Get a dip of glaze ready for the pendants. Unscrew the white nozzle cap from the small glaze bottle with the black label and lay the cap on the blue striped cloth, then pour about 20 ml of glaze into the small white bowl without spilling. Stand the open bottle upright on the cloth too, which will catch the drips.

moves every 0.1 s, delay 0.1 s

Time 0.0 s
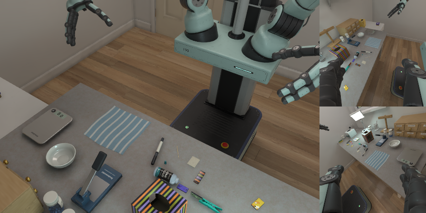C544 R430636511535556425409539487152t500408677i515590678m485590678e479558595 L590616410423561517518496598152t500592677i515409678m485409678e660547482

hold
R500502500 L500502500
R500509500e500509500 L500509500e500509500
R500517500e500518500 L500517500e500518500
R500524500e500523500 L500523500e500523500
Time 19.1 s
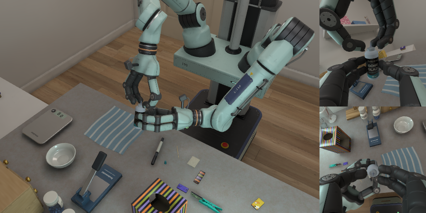C544 R486657422486590460435522572021t500477659i515521660m485521660e492588539 L486669419401490493489540591029t500525676i515474678m485474678e607606445

Rt500504500i500495500m500495500
Ri500495500m500495500
Rt500504500i500495500m500495500
Rt500504500i500495500m500495500
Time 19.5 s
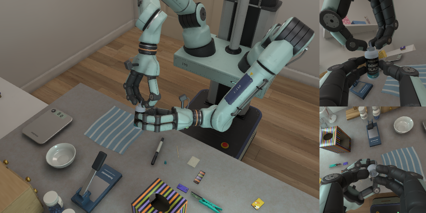C544 R486657422486590460435522572011t500481659i515515660m485515660e492588539 L486669419401490493489540591029t500525676i515474678m485474678e607606445

Rt500504500i500495500m500500499
Rt500499499i500495500m500500499
Rt500502498i500498499m500496498
Rt500507495i500496496m500491496
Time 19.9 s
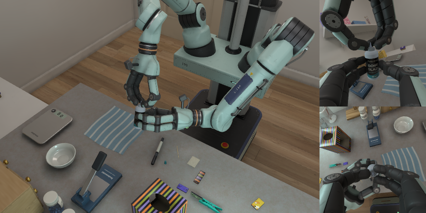C544 R486657422486590460435522572006t500483659i515510660m485515661e492588539 L486669419401490493489540591029t500525676i515474678m485474678e607606445

Rt500513493i500492494m500488494
Rt500514492i500492495m500486493
Rt500515491i500494497m500485492
Ri500496499m500483492
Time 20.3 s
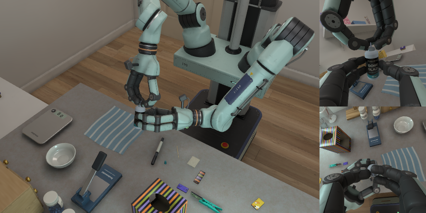C544 R486657422486590460435522572002t500484659i515503655m485515661e492588539 L486669419401490493489540591029t500525676i515474678m485474678e607606445

Rt500515491
Ri500498500
Rt500509495i500495499m500494498
Rt500509495m500494498
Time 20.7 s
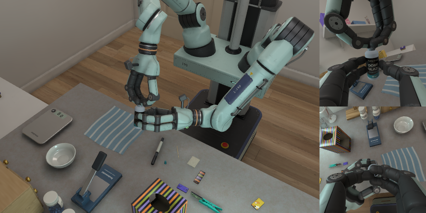C544 R486657422486590460435522572000t500492655i515502655m485503656e492588539 L486669419401490493489540591029t500526676i515474678m485474678e607606445

hold
Rt500510494i500494498m500493497
Rt500510494
Rt500509495i500495499m500494497
R500500500t500502498i500503501m500502500
Rt500489502i500515503m500512501
Rt500483502i500515503m500519502
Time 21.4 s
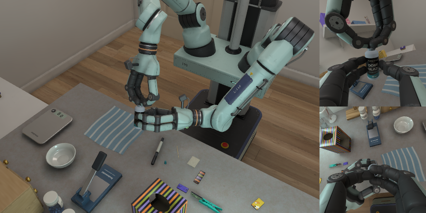C544 R486657422486590460435522572000t500492656i515503656m485504658e492588539 L486669419401490493489540591029t500526676i515474678m485474678e607606445

Rt500484503i500513503 Li500519493
Rt500489502i500512502m500511502
Rt500496500i500508501
Rt500500499
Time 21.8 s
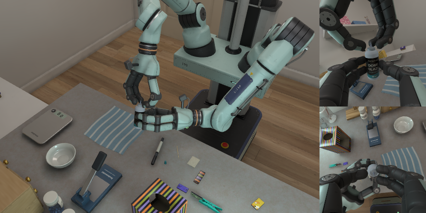C544 R486657422486590460435522572021t500475659i515518660m485521660e492588539 L486668419401490493489540591029t500526676i515474678m485474678e607606445

Rt500501500
hold
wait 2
R499500501500499499500t500503500i500498500m500498500
R498501501500499498500t500506500i500495500m500495500
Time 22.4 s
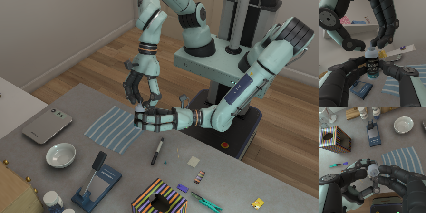C544 R486657422486590460434522572025t500475659i515523660m485523660e492588539 L486669419401490493489540591029t500526676i515474678m485474678e607606445

hold
R500500500500500499500t500504500i500495500m500495500
Rt500503500i500495500m500495500
Rt500503500i500495500m500495500
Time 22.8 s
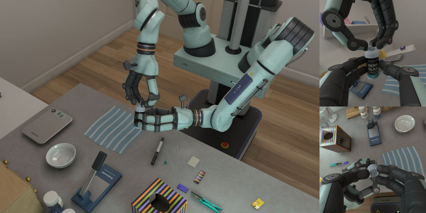C544 R485658423488591459434524572012t500482659i515517660m485516660e491588540 L486669419401490493489540591029t500526676i515474678m485474678e607606445

Rt500503500i500495500m500495500
Rt500504500i500495500m500495500
Rt500499500i500495500m500500499
Rt500499499i500495500m500500499
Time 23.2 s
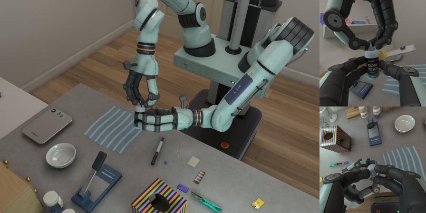C544 R485657423488591459434524572007t500483660i515512660m485514661e491588540 L486669418401490493489540591029t500526676i515474678m485474678e607606445

Rt500501499i500500499m500498499
Rt500506497i500498498m500494498
R500500500501497501500t500511494i500494496m500490496
R500500500502484507500t500515491i500490495m500486493e495505499
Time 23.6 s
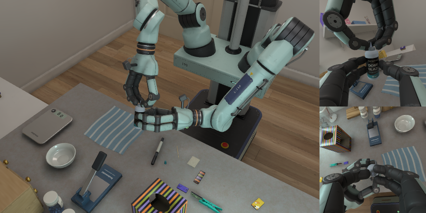C544 R485658423488591460433523571006t500483659i515509659m485514661e491589539 L486669419401490493489540591029t500526676i515474678m485474678e607606445

R500500500504470513500t500514492i500492496m500487493
R500500500504467515500
R500500500502480509500t500512492i500499499m500485492
Rt500511493
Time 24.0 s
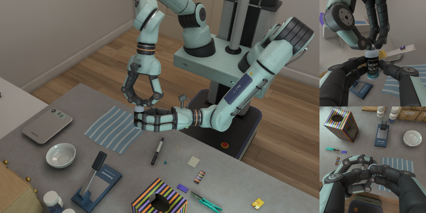C544 R486658423488591460409506541000t500489657i515502655m485509659e490590539 L486668419401490493489540591029t500526676i515474678m485475678e607606446

Rt500511494i500496499m500489495
Rt500510495i500495499
Rt500509495i500496499m500496499
Rt500502498i500503501m500503501
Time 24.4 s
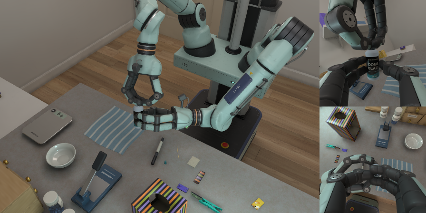C544 R486658422489591460409506540000t500492656i515502656m485503656e490590539 L486669419401490493489540591029t500526676i515475678m485475678e607606446

Rt500491502i500512503m500512503
Rt500485504i500516504
Rt500485504i500516504m500515503
R500500500500500500500t500492501i500511502m500512502
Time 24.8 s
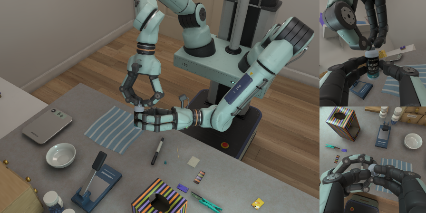C544 R485658423488591460409506540013t500479660i515516659m485514659e490590539 L486669418401490493489540591029t500526676i515474677m485475678e607606446

Ri500507501m500511502
Ri500503500m500504501
Ri500501500m500501500
Ri500499500m500498500
R500499500t500501500
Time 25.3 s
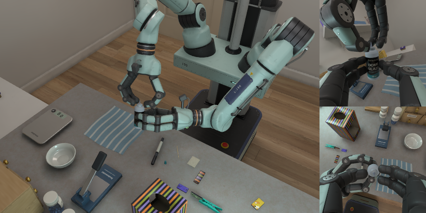C544 R485658423488591460409506540022t500477659i515522660m485522660e490590539 L486669419401490493489540591029t500526676i515475677m485475678e607606445

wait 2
R499500500500499497500i500499500m500499500
R498500500500498495500t500504500i500496500m500496500
R498500500t500505500i500495500m500495500
R500499500500499499500i500495500m500495500
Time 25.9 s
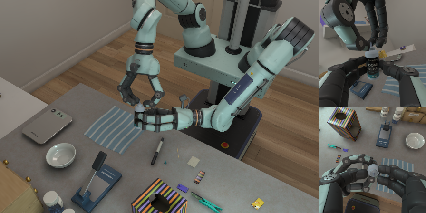C544 R485658423492591460408510539020t500478659i515520660m485520660e488591539 L486669419401490493489540591029t500526676i515475677m485475678e607606445

Rt500504500i500495500m500495500
R500500500t500503500i500495500m500495500
Rt500504500i500495500m500495500
Rt500499500i500495500m500500499
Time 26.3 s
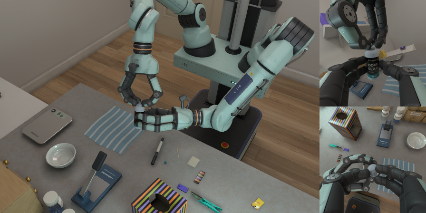C544 R485657423493591460408510538009t500483659i515514660m485515661e488591540 L486669418401490493489540591029t500526676i515475677m485475678e607606445

Rt500499499i500495500
Rt500503498i500499499m500496498
Rt500509496i500496497m500492497
Rt500513493i500493495m500488495
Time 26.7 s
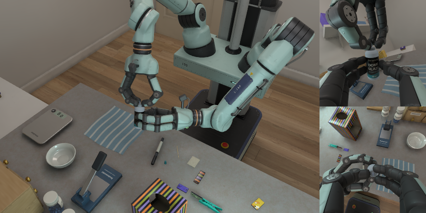C544 R485658423493591460408510538006t500484659i515509660m485515660e488591539 L486669418401490493489540591029t500526676i515475677m485475678e607606445

R500500500500497501500t500514491i500491495m500486493
R500500500501484507500t500511493i500495498m500486493e494506499
R500501500502470513500t500508495i500501501m500489495
R499501500502467514500t500507496
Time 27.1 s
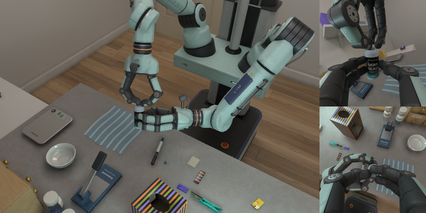C544 R485657423494591460405506529001t500486659i515501655m485516661e487592539 L486669418401490493489540591029t500526676i515474677m485475678e607606445

R500500500501480509500t500508495i500502501m500488494
Rt500509495i500499500m500488494
R500500499500499501500t500510494i500497499m500487494
R499500499500500500500t500512493i500496498m500486492
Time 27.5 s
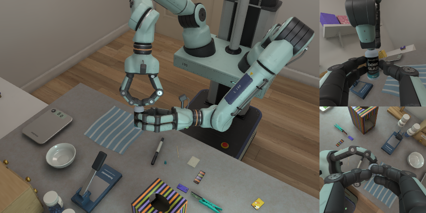C544 R485658423494591460400493499000t500487658i515504657m485514661e486593540 L486669418401490492489540591029t500526676i515474677m485475678e607606446

Rt500512492m500485492
Rt500508495i500499499m500490495
Rt500498501i500501501m500506504
Rt500493502i500508503m500512505
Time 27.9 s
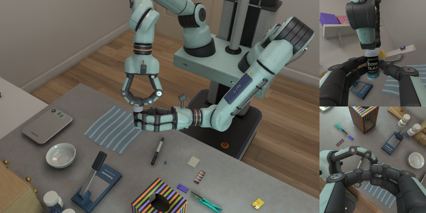C544 R485658423494591460400493498000t500491656i515502656m485504656e486593539 L486668419401490493489540591029t500526676i515474678m485475678e607606446

R499499500t500491502i500512503m500513504
Rt500492501i500512502m500512502
Rt500492501i500511502m500514502
Ri500509501m500514501
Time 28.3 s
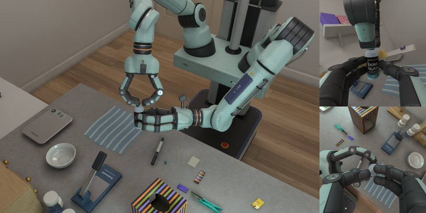C544 R485658423494591460400492499011t500481659i515514659m485516659e486593539 L486669418401490493489540591029t500526676i515474677m485475678e607606446

Rt500497500i500506501m500512501
Rm500502501
Rm500496500
Rm500494500 L500500500
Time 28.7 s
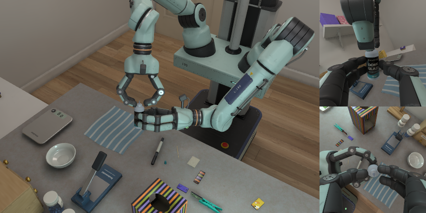C544 R485658423494591460400493499024t500477659i515520660m485528660e486593539 L486669419401490493489540591029t500526676i515474677m485475678e607606445

hold
hold
R500499500501500500500t500502500i500498500m500498500
R499499500t500504500i500495500m500495500
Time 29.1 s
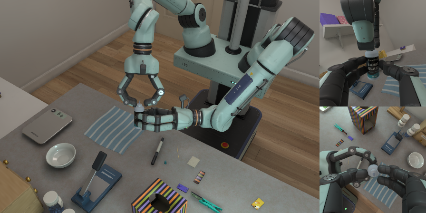C544 R485658423494591460400493499022t500477659i515521660m485522660e486593539 L486669419401490493489540591029t500526676i515474677m485475678e607607445

R500499500501500499500t500504500m500495500
Rt500504500i500495500m500495500
R500500500t500503500i500495500m500495500
Rt500503500i500495500m500495500
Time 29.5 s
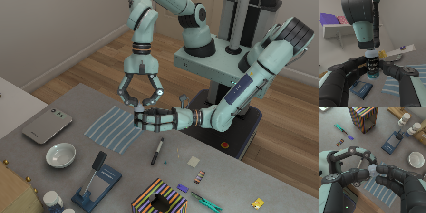C544 R485657423495592461400494499012t500482659i515515660m485517660e486594539 L486669419401490493489540591029t500526676i515474677m485475678e607607445

Rt500504500i500495500m500500499
Rt500499499i500495500m500501499
Rt500499499i500495500m500501499
Rt500502498i500499499m500497499
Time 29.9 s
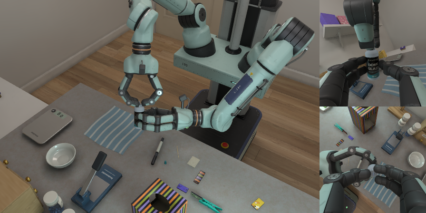C544 R485658423495592461400494499007t500483659i515509660m485516660e486594539 L486669419401490493489540591029t500526676i515474677m485475678e607607445

Rt500507497i500498498m500494498
Rt500511495i500495496m500490496
R500499500500497501500t500512494i500494496m500488495e497502500
R500500500501484507500t500512493i500494497m500486493e494505500
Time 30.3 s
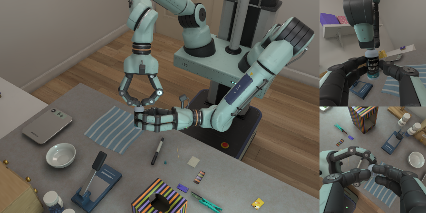C544 R485657423494592461400493498003t500485658i515505657m485517661e486594539 L486669419401490493489540591029t500526676i515474677m485475678e607606445

R500500500501469513500t500509495i500498500m500488494
R500501500502466514500t500506497i500502502m500489495
R500500500501479509500t500507496i500501501m500488494
Rt500509495i500499500
